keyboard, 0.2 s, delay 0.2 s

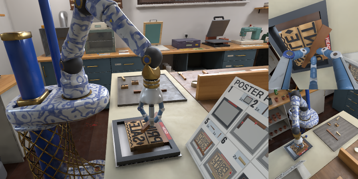R 53 376 574, 0 100 0, 82 0 -57, 21, tips 0 -20 147, 14 10 146, -15 10 146. Base. Camera 452, -2 39 92, 100 4 0

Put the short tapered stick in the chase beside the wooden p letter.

> a7 f3 s35 e14 x15 middle 1 1 -1
